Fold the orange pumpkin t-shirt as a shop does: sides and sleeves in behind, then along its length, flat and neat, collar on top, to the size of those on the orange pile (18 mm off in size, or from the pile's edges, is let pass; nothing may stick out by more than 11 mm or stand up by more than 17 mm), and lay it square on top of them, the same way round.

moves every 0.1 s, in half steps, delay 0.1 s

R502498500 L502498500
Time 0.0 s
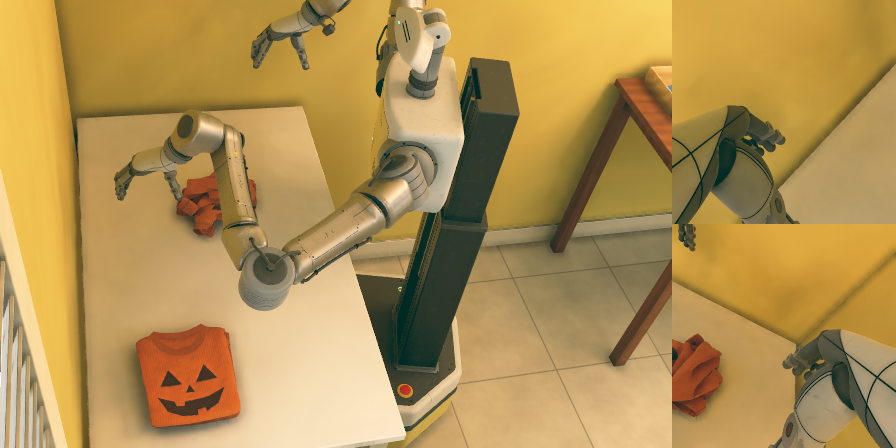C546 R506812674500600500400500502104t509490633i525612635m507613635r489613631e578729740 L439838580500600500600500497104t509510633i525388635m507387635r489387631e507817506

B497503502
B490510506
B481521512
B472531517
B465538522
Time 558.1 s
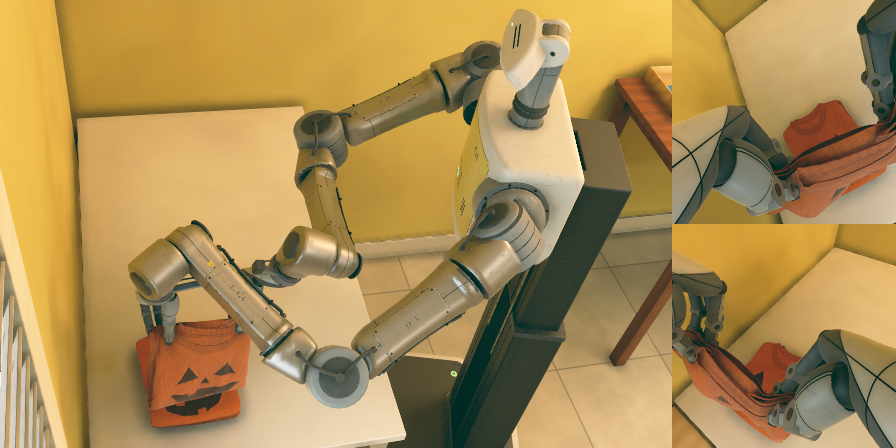C546 R494826485476583450452534581000t516537635i526552635m508556637r489552632e531786576 L462826476511594468531466411000t517461635i525446636m507444636r489448631e539796441

R506510492498498500500t506542479e499486494 L505510493t505460480
R506514490498496500500t506542479e499488494 L506514490498502498500t505460480
R508514490t506542479e500488492 L506514490t505460480
R508514490500496500500t506542479e502490489 L508514490t505460480
R508514488500496498500t506542479e503490485 L508514488498500500500t505460480
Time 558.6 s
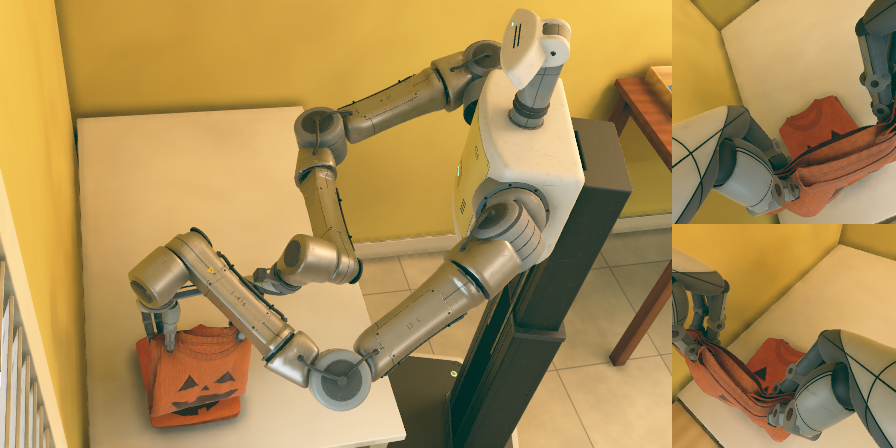C546 R495830483476583449450535579000t516537635i526552635m508556637r489552632e530783575 L463829474512594467530465411000t517461635i525446636m507444636r489448631e540797440

R508516488t506542479e503490487 L508516488t505460480
R506514490498498500500t506542479e502490489 L506514490t505460480
R506512492498498500500t506542479e502492491 L506512492t505460480
R505508495t506542479 L505508495t505460480
R503506497500498500500t506542479 L505506495498500500500t505460480
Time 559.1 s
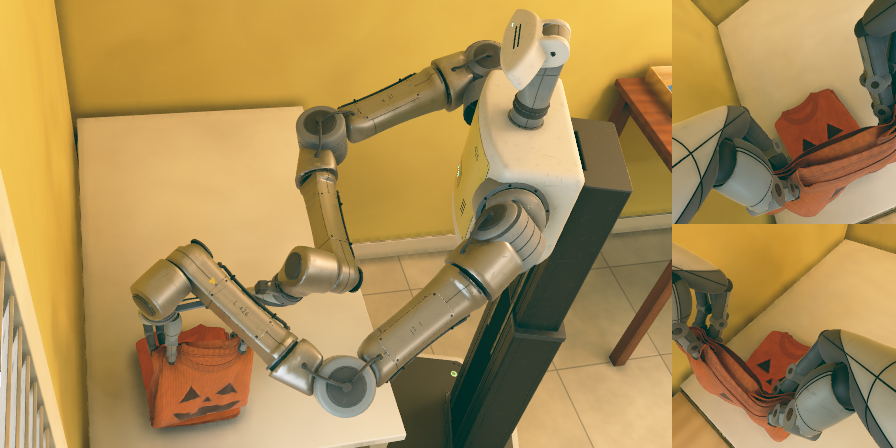C546 R496834479478582448448535578000t516537635i526552635m508556637r489552632e531780572 L464834470512593467530465412000t517461635i525446636m507444636r489448631e543799438

R504502499t506542479 Lt505460480
Rt506542479 Lt505460480
Rt506542479 Lt505460480
Rt506542479 Lt505460480
Rt506542479 Lt505460480
Rt506542479 Lt505460480
Rt506542479 Lt505460480
Rt506542479 Lt505460480
Rt506542479 Lt505460480
Rt506542479 Lt505460480
Rt506542479 Lt505460480
Rt506542479 Lt505460480
Rt506542479 Lt505460480
Rt506542479 Lt505460480
Rt506542479 Lt505460480
Rt506542479 Lt505460480
Rt506542479 Lt505460480
Rt506542479 Lt505460480
Rt506542479 Lt505460480
Rt506542479 Lt505460480
Rt506542479 Lt505460480
Rt506542479 Lt505460480
Rt506542479 Lt505460480
Rt506542479 Lt505460480
Rt506542479 Lt505460480
Rt506542479 Lt505460480
Rt506542479 Lt505460480
Rt506542479 Lt505460480
Rt506542479 Lt505460480
Rt506542479 Lt505460480
Rt506542479 Lt505460480
Rt506542479 Lt505460480
Rt506542479 Lt505460480
Rt506542479 Lt505460480
Rt506542479 Lt505460480
Rt506542479 Lt505460480
Rt506542479 Lt505460480
Rt506542479 Lt505460480
R503502505498500498500t506542479 L501500504t505460480
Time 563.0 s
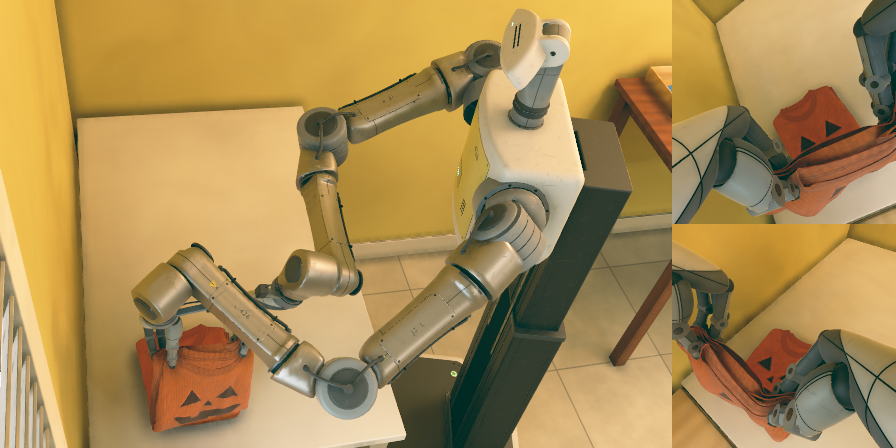C546 R496835478478583448448535578000t516537635i526552635m508555637r489552632e531780572 L464835469512593466530464412000t517461635i525446636m507444636r489448631e543799438

R502506508t506542479 L500506508498500498500t505460480
R499512513495500497500t506542479 L499514513t505460480
R496518519495500497500t506542479 L496518517495500497500t505460480
R496520526495500497500t506542479 L495518524493500497500t505460480
R496516528495500497500t506542479 L496514528494500499500t505460480
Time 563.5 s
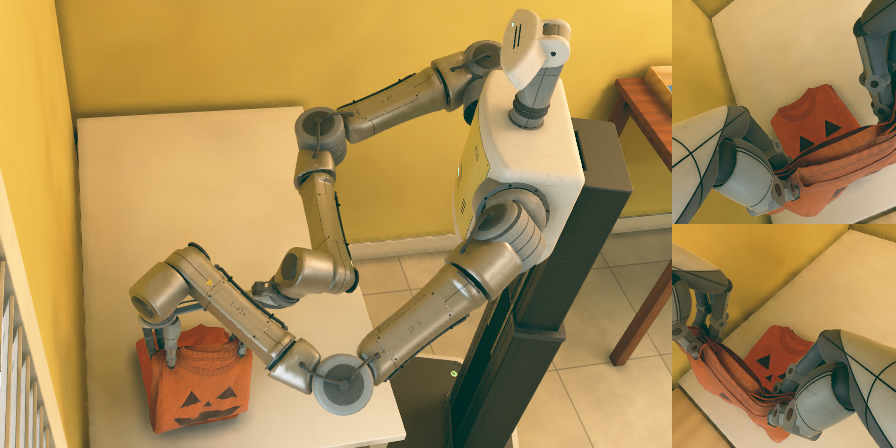C546 R495839481480581445449539577000t516537635i526552635m508555637r489552632e530783575 L463839472513592464530461413000t517461635i525446636m507444636r489448631e542800440

R495512530495502497500t506542479e496524530 L495512530496500499500t505460480
R495510530495502497500t506542479e498526529 L495510530496500499500t505460480
R495512532495504497500t506542479e498524529 L495510530t505460480
R495512532t506542479e498520529 L493510532496502499500t505460480
R495512532498502498500t506542479e498520527 L493512532496502499500t505460480
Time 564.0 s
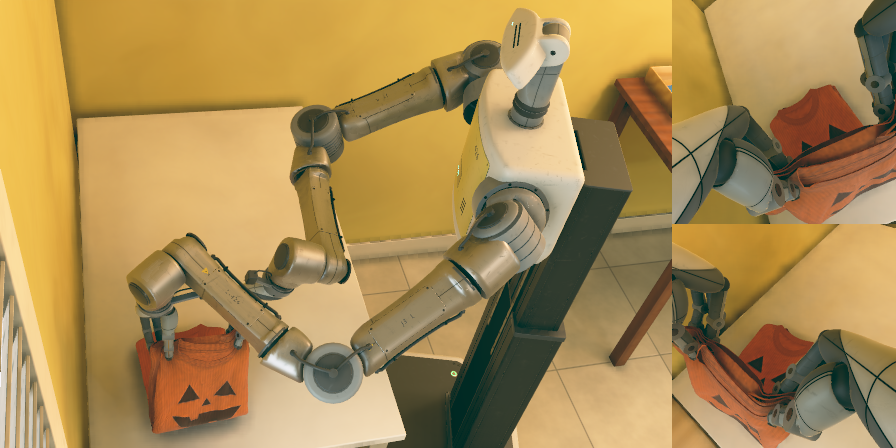C546 R493843488481579442451543576000t516537635i526552635m508555637r489552632e529789583 L461843479514591460530458414000t517461635i525446636m507444636r489448631e539801446

R493514530498504498500t506542479e499520525 L493512530496500501500t505460480
R494514528498504498500t506542479e501520522 L494514528498500500500t505460480
R496514528498504498500t506542479e503520522 L496514528498500498500t505460480
R496514528t506542479e503518522 L496514528t505460480
R494516528498504498500t506542479 L494514528498500500500t505460480
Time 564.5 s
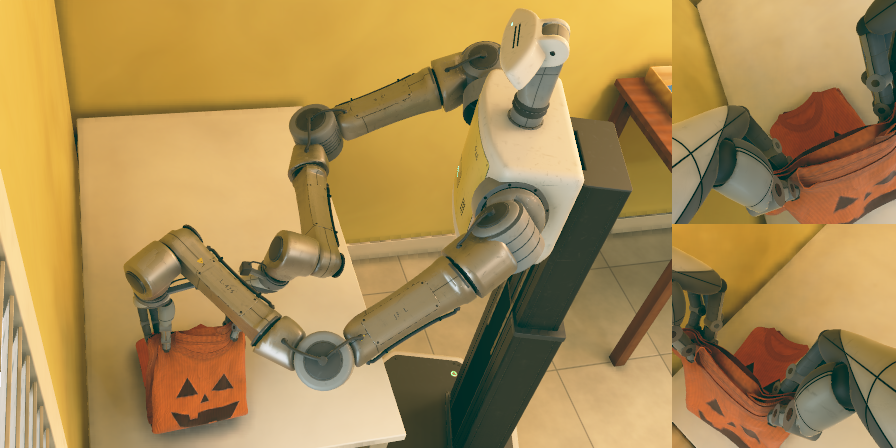C546 R491847495480579441454546576000t516537635i526552635m508555637r489552632e529794590 L459847486515589457529455416000t517461635i525446636m507444636r489448631e535803452

R494516528t506542479 L494516528498500500500t505460480
R497516523498502498500t506542479 L496514526t505460480
R498514519498502498500t506542479 L498512519498500500500t505460480
R499510515t506542479 L499508515t505460480
R500504510500502500500t506542479 L500504510498502500500t505460480
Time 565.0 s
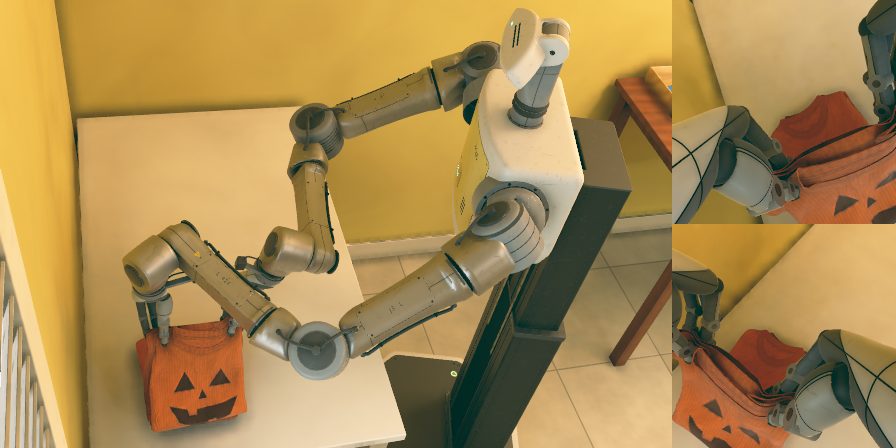C546 R489851501480578440457547577000t516537635i526552635m508555637r489552632e529798596 L457851492516588456529453416000t517461635i525446636m507444636r489448631e533804457

Rt506542479 Lt505460480
Rt506542479 Lt505460480
Rt506542479 Lt505460480
Rt506542479 Lt505460480
Rt506542479 Lt505460480
R503498503t506542479 Lt505460480
R501498506t506542479 L501498504t505460480
R502498508t506542479 L500498508t505460480
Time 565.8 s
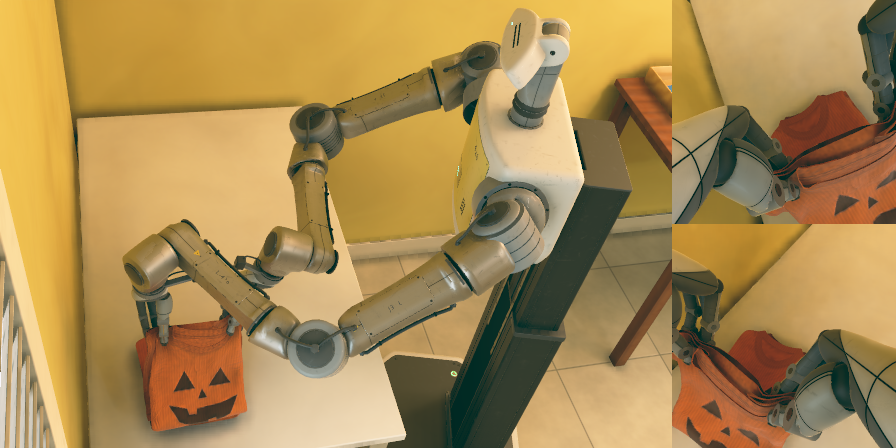C546 R489852502480578441457547577000t516537635i526552635m508555637r489552632e529798597 L457852493515588456528453416000t517461635i525446636m507444636r489448631e533804458

R500496510500502500500t506542479e503508503 L501496512t505460480
R498496511t506542479e505510503 L499494515500502500500t505460480
R498496511498502502500t506542479 L499494515t505460480
R501496512500502502500t506542479 L499496515500502500500t505460480
R501498512500502500500t506542479 L499496513t505460480
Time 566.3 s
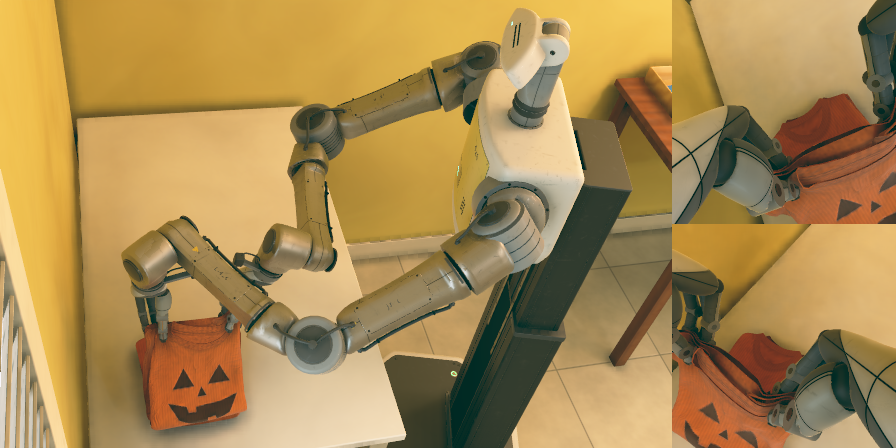C546 R488851504478578441458547577000t516537635i526552635m508555637r489552632e530800599 L456851495515588456528453416000t517461635i525446636m507444636r489448631e532803460

R500496510500502500500t506542479 L500496510t505460480
R500496508t506542479 L500496508t505460480
Rt506542479 L501498506500502500500t505460480
Rt506542479 Lt505460480
Rt506542479 Lt505460480
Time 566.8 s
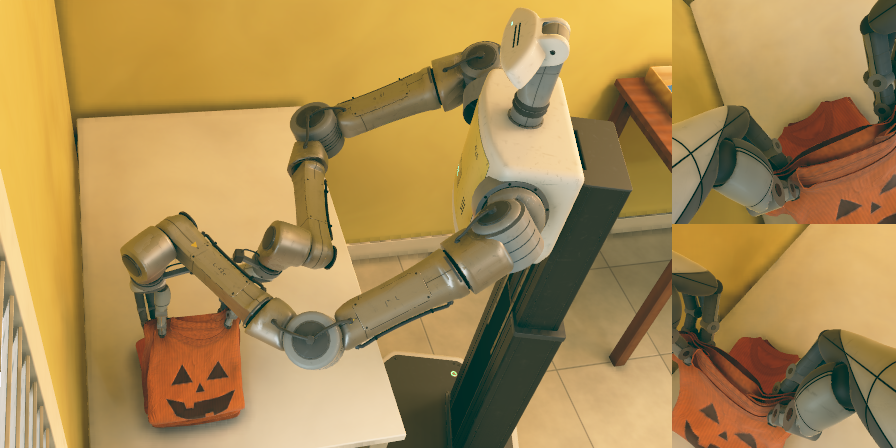C546 R488851506478578441459547578000t516537635i526552635m508555637r489552632e530800600 L455851497515588455527453416000t517461635i525446636m507444636r489448631e531803462

Rt506542479 Lt505460480
Rt506542479 Lt505460480
Rt506542479 Lt505460480
Rt506542479 Lt505460480
Rt506542479 Lt505460480
Rt506542479 Lt505460480
Rt506542479 Lt505460480
R503500503t506542479 L503498503t505460480
R502506508500502500500t506542479 L502504508t505460480
R499512513t506542479e508518506 L499510513t505460480
R496518519498502500500t506542479e515534511 L496516519498500500500t505460480
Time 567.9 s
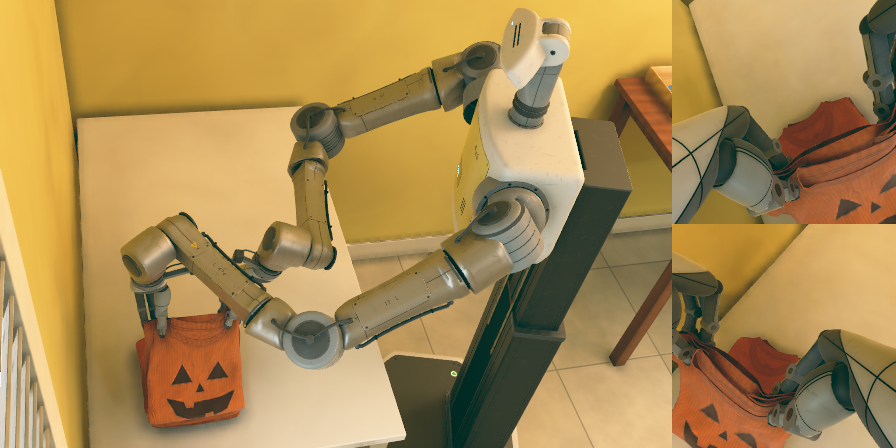C546 R487852506477578442459547578000t516537635i526552635m508555637r489552632e530800600 L455852498515588456527453416000t517461635i525446636m507444636r489448631e531803462

R495522522498502500500t506542479e519540512 L495522522498502500500t505460480
R495524524t506542479 L495524522498502500500t505460480
R497526521498502498500t506542479 L495524524498502500500t505460480
R495526522498504500500t506542479e519530510 L497524523t505460480
R495528522500504500500t506542479e524538507 L497526521498502500500t505460480
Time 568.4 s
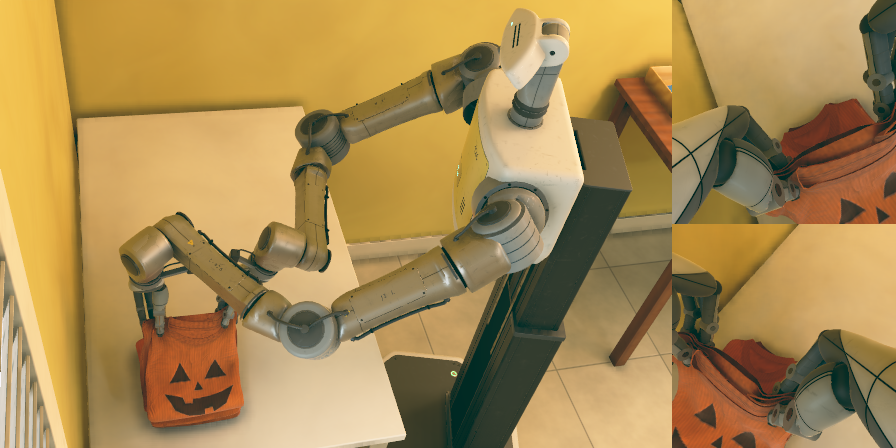C546 R485859511477577441461548578000t516537635i526552635m508555637r489552632e533808604 L453859503515588454526452416000t517461635i525446636m507444636r489448631e529805468

R497528521498504500500t506542479 L495526522t505460480
R495526522498504498500t506542479 L494526520498502500500t505460480
R495526522498504498500t506542479 L495526522496502501500t505460480
R495526522498504498500t506542479 L495526522496502501500t505460480
R495528522498506498500t506542479 L495526522496502501500t505460480
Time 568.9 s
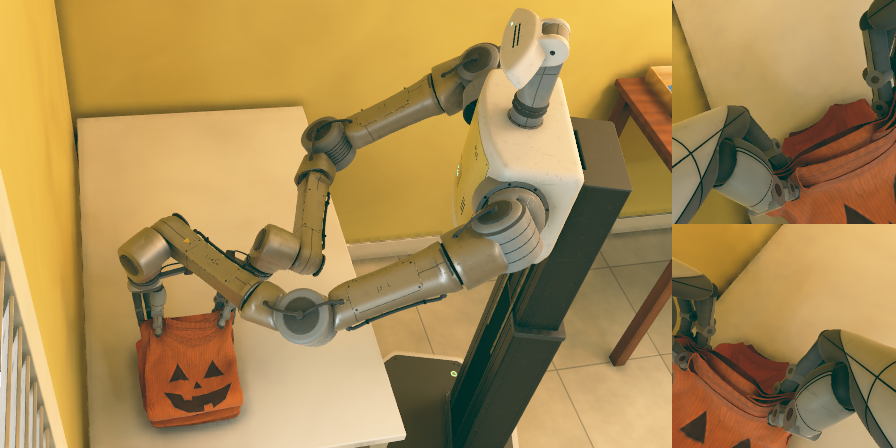C546 R483867516475577441464550579000t516537635i526552635m508555637r489552632e538815607 L451867508514587452525450417000t517461635i525446636m507444636r489448631e528805476

R494528520496506499500t506542479 L496526519t505460480
R496528517496506501500t506542479 L496526519496502499500t505460480
R498528517496506499500t506542479 L496526517496504499500t505460480
R498526517496506499500t506542479 L498524517496504499500t505460480
R497522515496506499500t506542479e515518501 L499522515t505460480
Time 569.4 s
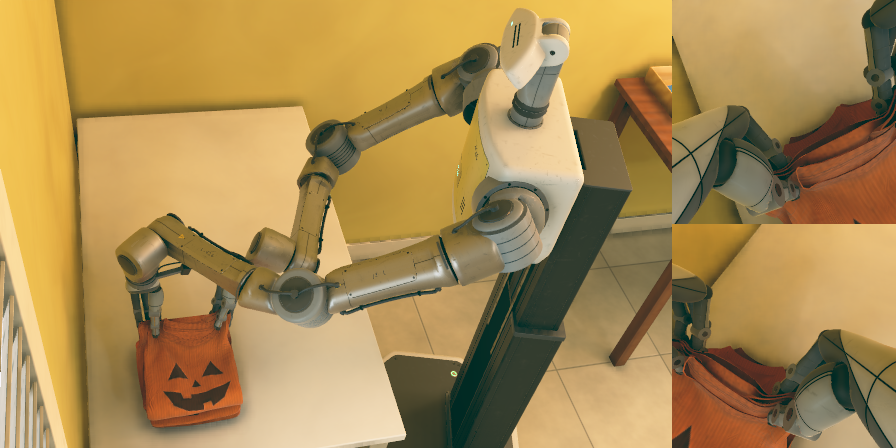C546 R481875521473575440469553579000t516537635i526552635m508555637r489552632e541819609 L449874513514585449522447418000t517461635i525446636m507444636r489448631e526805486

R500518510498506498500t506542479e519522496 L500516510498502500500t505460480
R501512506t506542479e515518494 L501510506498502500500t505460480
R503504503498502500500t506542479e507510496 Lt505460480
Rt506542479 Lt505460480
Rt506542479 Lt505460480
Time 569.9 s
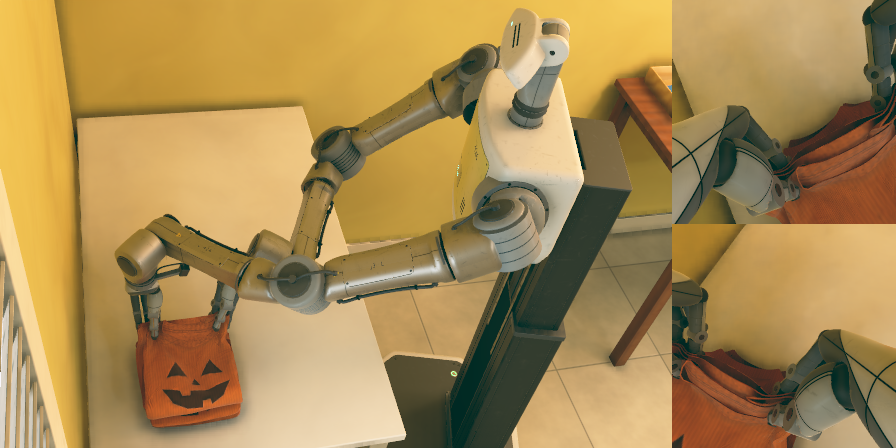C546 R481878523472574439472555579000t516537635i526552635m508555637r489552632e544824610 L448878514514584447521445419000t517461635i525446636m507444636r489448631e525804493

Rt506542479 Lt505460480
Rt506542479 Lt505460480
Rt506542479 Lt505460480
Rt506542479 L508496500t505460480
Rt506542479 Lt505460480
Rt506542479 Lt505460480
Rt506542479 Lt505460480
Rt506542479 Lt505460480
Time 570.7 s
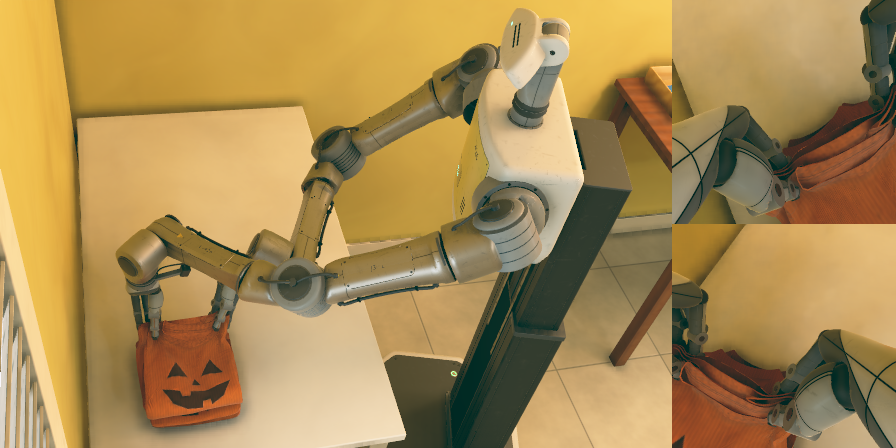C546 R481878523472574439472555579000t516537635i526552635m508555637r489552632e545824610 L449878514514584447521446419000t517461635i525446636m507444636r489448631e525804492

Rt506542479 Lt505460480
Rt506542479 Lt505460480
Rt506542479 Lt505460480
Rt506542479 Lt505460480
Rt506542479 Lt505460480
Rt506542479 Lt505460480
Rt506542479 Lt505460480
Rt506542479 Lt505460480
Rt506542479 Lt505460480
Rt506542479 Lt505460480
Rt506542479 Lt505460480
Rt506542479 Lt505460480
Rt506542479 Lt505460480
Rt506542479 Lt505460480
Rt506542479 Lt505460480
Rt506542479 Lt505460480
Rt506542479 Lt505460480
Rt506542479 Lt505460480
Rt506542479 Lt505460480
Rt506542479 Lt505460480
Rt506542479 Lt505460480
Rt506542479 Lt505460480
Rt506542479 Lt505460480
Rt506542479 Lt505460480
Rt506542479 Lt505460480
Rt506542479 Lt505460480
Rt506542479 Lt505460480
Rt506542479 Lt505460480
Rt506542479 Lt505460480
Rt506542479 Lt505460480
Rt506542479 Lt505460480
Rt506542479 Lt505460480
Rt506542479 Lt505460480
Rt506542479 Lt505460480
Rt506542479 Lt505460480
Rt506542479 Lt505460480
Rt506542479 Lt505460480
Rt506542479 Lt505460480
Rt506542479 Lt505460480
Rt506542479 Lt505460480
Rt506542479 Lt505460480
Rt506542479 Lt505460480
Rt505540481i493481490m497486492r500501500 Lt505463482i494521489m498512493r500499500
R500498500502500500500t501521492i498498498m498501497r499513502 L502498502t501481492i498505497m499498498r499487502
R498500500502500502500t498491499i502524503m500524500r499531501 L503500503t497511500i501478502m500477501r500473502
R497500503504498501500t496473499i501538501m500535500r500534501 L501498504502500502500t495530500i502467500m501466500r500464500
R499500504504498501500t495466500i501535499m498530499r501522499 L503498503504500501500t494535500i500466499m500470499r501475499
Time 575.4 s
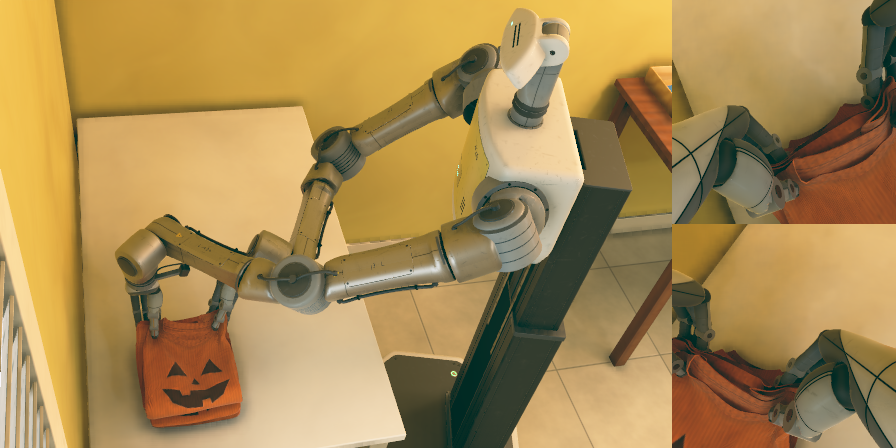C546 R480879523471574440472554580014t516537634i527565637m508569637r488573634e544824609 L448879515514584448521446419014t516463634i526435637m506431637r488430633e525804494

R501498504504500501500t496477499i497521497m498516498r501510498 L503498503504500501500t496523499i498479498
R501498504505500503500t499492499i497506498r500507498 L505498503504500501500t499507499i498492499m500495499r500494499
R501498504505500503500t500499500i498500500 L505494503504500501500i499499500
R501498504505500503500t500501500 L505496503504500501500t500499500
R501496504504500501500 L503496505505500503500t500499500
